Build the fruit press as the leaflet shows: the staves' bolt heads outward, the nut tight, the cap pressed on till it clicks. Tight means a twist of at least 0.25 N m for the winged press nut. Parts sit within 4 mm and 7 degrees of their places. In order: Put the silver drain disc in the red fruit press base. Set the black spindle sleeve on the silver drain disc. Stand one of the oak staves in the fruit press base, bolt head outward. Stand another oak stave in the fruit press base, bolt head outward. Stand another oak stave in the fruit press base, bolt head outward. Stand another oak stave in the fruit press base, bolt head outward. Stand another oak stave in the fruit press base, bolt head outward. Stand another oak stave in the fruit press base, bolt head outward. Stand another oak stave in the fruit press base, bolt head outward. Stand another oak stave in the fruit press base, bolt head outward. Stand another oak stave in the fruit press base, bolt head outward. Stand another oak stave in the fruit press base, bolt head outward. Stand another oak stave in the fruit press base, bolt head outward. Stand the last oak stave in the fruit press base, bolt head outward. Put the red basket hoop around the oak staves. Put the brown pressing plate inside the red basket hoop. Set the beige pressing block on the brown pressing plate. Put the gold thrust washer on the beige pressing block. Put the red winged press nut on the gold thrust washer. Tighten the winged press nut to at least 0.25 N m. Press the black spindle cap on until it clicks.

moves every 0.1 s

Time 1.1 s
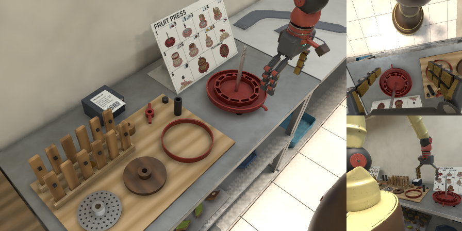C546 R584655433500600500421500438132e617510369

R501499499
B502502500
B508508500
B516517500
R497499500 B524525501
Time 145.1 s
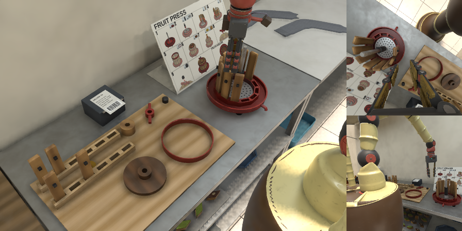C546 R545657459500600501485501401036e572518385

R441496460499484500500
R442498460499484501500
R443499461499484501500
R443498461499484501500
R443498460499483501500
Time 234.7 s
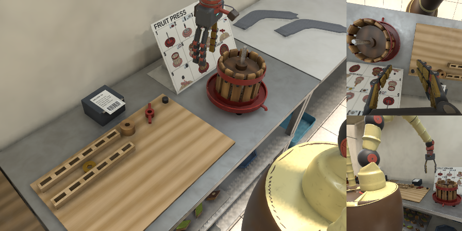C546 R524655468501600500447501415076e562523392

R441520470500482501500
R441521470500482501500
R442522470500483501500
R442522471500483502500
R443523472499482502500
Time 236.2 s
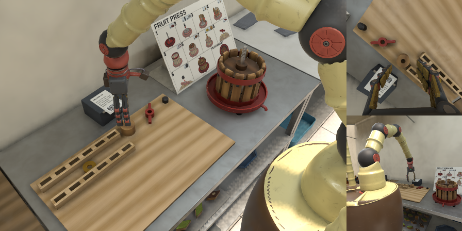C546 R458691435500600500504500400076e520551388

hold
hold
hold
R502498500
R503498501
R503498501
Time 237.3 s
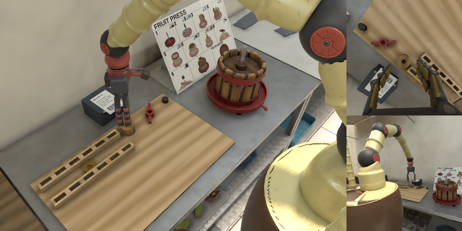C546 R458691436500600500504500400076e520551389

R502508501500499500500
R503519502
R503526502500499500500
R503529500
R501524500
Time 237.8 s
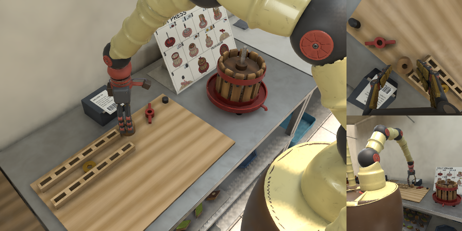C546 R459703437501600500505500400076e517558392

R502517499
R502510499500500501468
R502504499
hold
hold
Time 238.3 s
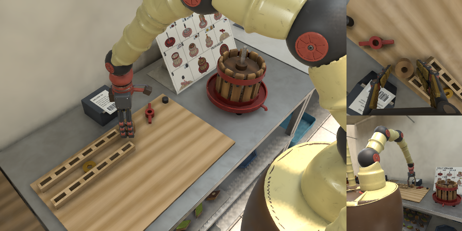C546 R459708437500600500505500400076e516562393

hold
hold
hold
hold
hold
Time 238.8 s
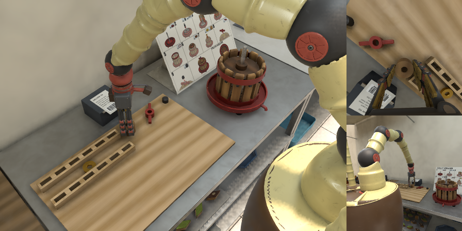C546 R459708437500600500505500400052e516562393

hold
hold
R501498500500500500490
R501497500
R501491500
R503482500
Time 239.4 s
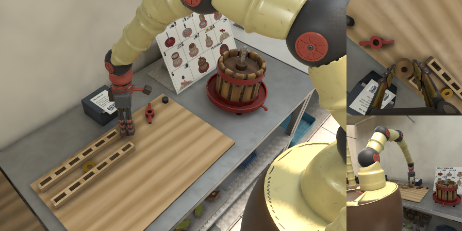C546 R459707437500600500505500400052e516561393

R508468503
R517457506
R529449513
R541449519
R549453523
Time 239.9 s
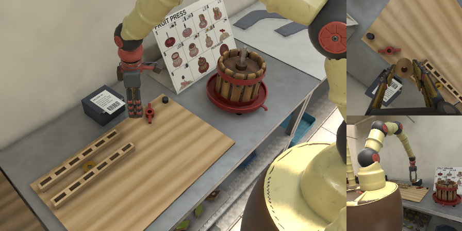C546 R470686442499600500505500400051e528545391

R553457525500500499500
R555461527
R556463527
R558466527
R559467527
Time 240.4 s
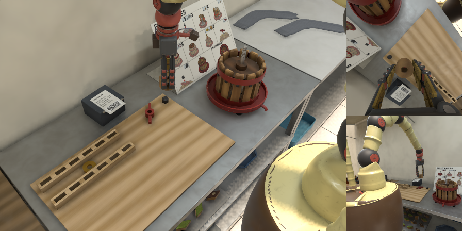C546 R495668454499600500506500400051e548530391

R560469528
R560470529
R561471529
R561471529
R562473529
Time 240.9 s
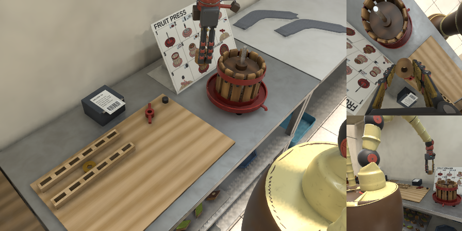C546 R529651471499600500506500400051e565522392

R562475528
R562478528
R559481528
R551491524
R540500518
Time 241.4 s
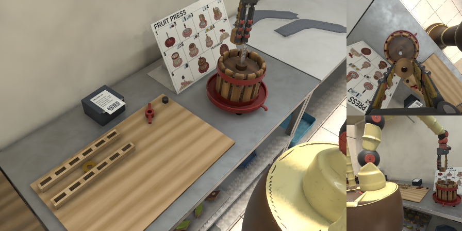C546 R557642484499600500506500400051e578520396

R523510510
R509513503
R502510499
hold
hold
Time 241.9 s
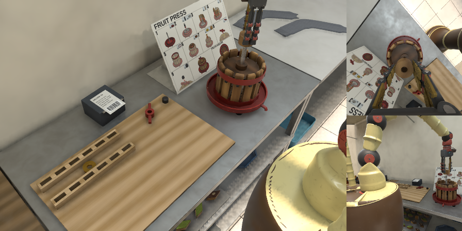C546 R565647488500600500506500400051e580523400

hold
hold
hold
hold
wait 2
R499498497
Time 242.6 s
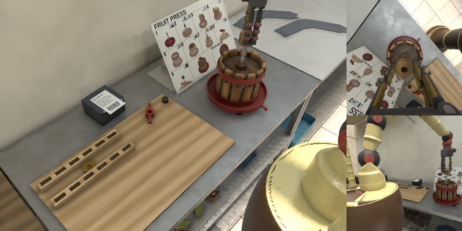C546 R565647488500600500505500400051e580523400

R498498496
hold
hold
hold
hold
R501499499
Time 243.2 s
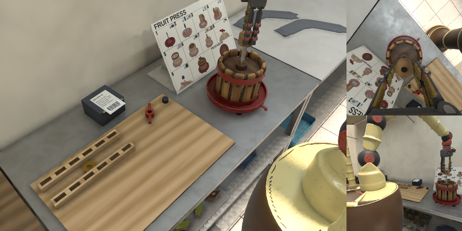C546 R565647488500600500505500400051e580523399

R501501498
R501503498
R501504498
R501504498
R500504498
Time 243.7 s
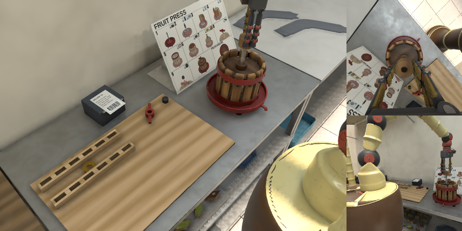C546 R565649488500600500506500400051e580524400

R500504498
R500504498
R500504499
R500504499
R500503498
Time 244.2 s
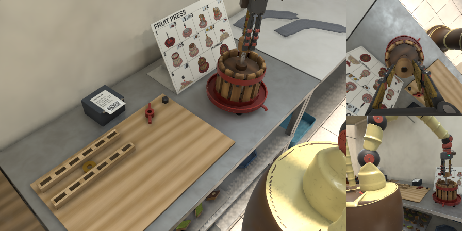C546 R565652488500600500506500400051e580525402

R500503498
R500502498
hold
hold
R500499499
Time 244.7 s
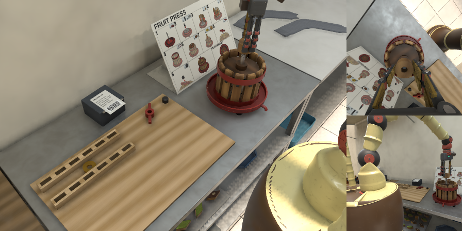C546 R566654488500600500505500400051e580526402

R500503499
R500510498
R499520498
R499527498
R500525498
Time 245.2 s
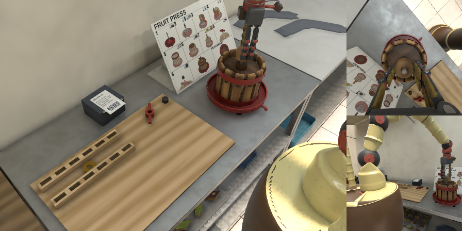C546 R565664488500600500505500400051e579529406

R500518498
R500510498
R500506498
R500502498
hold
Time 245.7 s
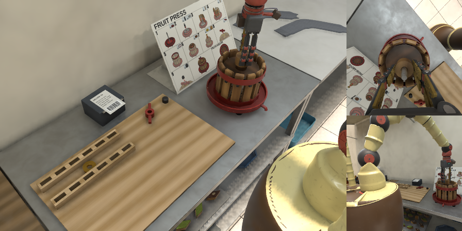C546 R565669488500600500506500400051e579532408

hold
R500500499500500500516
hold
hold
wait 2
R500497498
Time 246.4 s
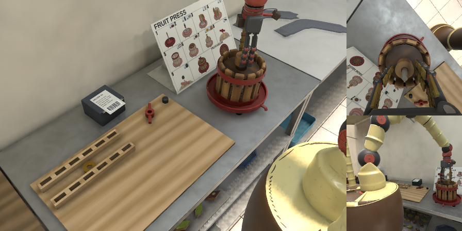C546 R565669488500600500506500400068e579533409

hold
hold
R500495498
R500489499
R500477499
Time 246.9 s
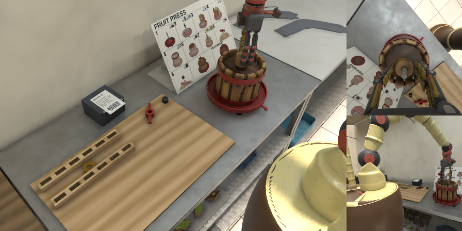C546 R566667488500600500506500400068e579532408

R500465498
R498460497
R495465495
R486477490500500500497
R473490483500501500500
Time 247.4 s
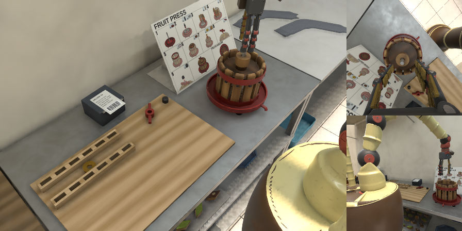C546 R562651485500600501505501400068e579524400

R460501473499503500500
R450507465499506500500
R445509461500509500500
R444511459500510500500
R445512460500511501500
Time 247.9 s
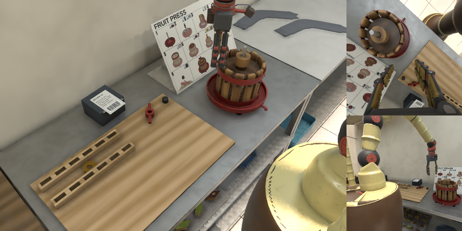C546 R535656467501600500491501400065e568522392

R445514460500511501500
R445515460500511501500
R444515461500511501500
R445515461499511501500
R445516461499511501500
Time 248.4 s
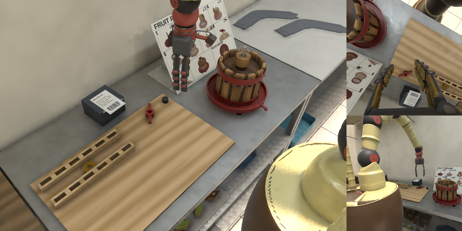C546 R505665446501600501471501404065e554524386

R445516462499511501500
R445517462500512501500
R445517462500512501500
R446517462500511501500
R446517463499511502500
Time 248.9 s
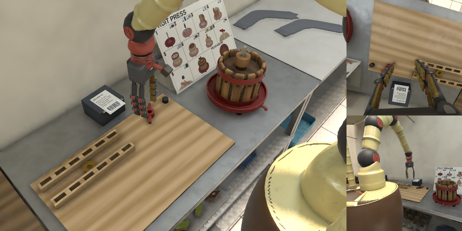C546 R478673428502600501454501411065e536531380

R446519463499511502500
R447520463500511501500
R447521463500511501500
R447522463500510501500
R448524463500509502500
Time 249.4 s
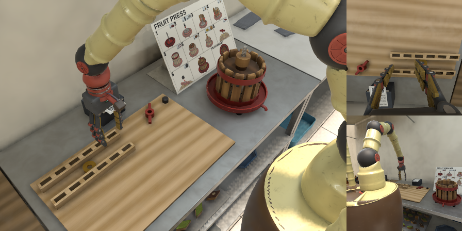C546 R447686406502600501436502423065e517544373

R452526466500506502500
R459528471499503502500
R471526480499502501500
R485521490
R495513497500500502500
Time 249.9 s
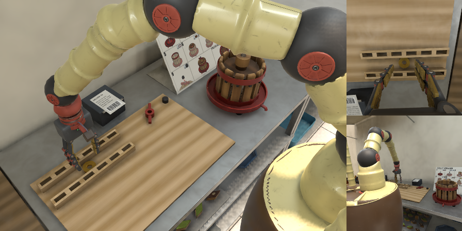C546 R430700395502600500432501427065e503559368

R501505500
R501499500
hold
hold
hold
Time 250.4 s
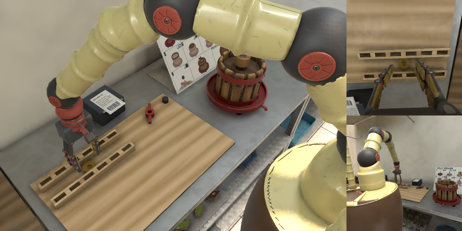C546 R430700395500600500432500427065e503560368

hold
hold
R502498500
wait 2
R503498501
hold
R503498501
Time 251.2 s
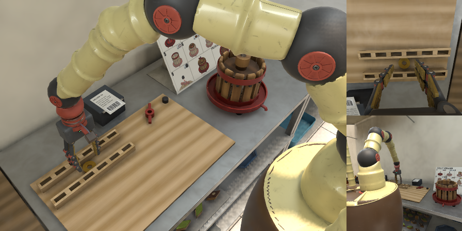C546 R431701395500600500432500427065e503560368

hold
hold
R501498500500500500487
R501499500
R501501500500501500500
R501503500500502500500
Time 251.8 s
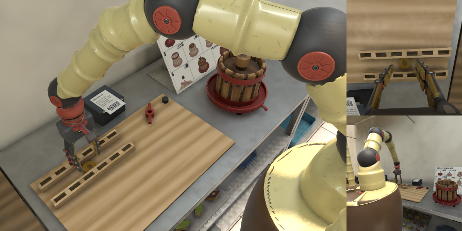C546 R431701396500600500432500427065e503560368

R501504500
R501504500
R501503500
R501503500
R502503499
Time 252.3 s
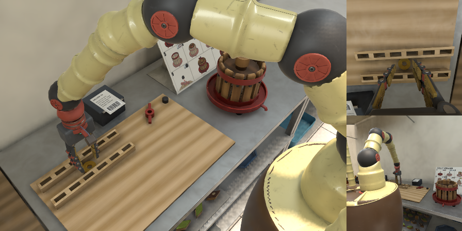C546 R430704396500600500431500428052e502562369

R502504499
R502503500
R501503500
R501503500
R502504499
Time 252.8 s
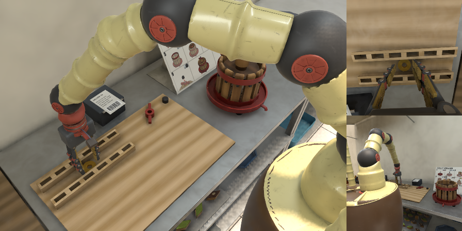C546 R430707396500600500431500428052e501564369

R502504500
R502503500
R501503500
R501503499
R501503499
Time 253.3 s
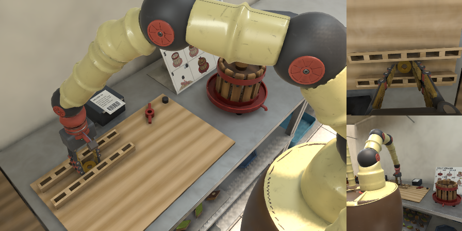C546 R430710396500600500431500428052e500566369

R501501500
hold
hold
R502498500500500500482
hold
hold
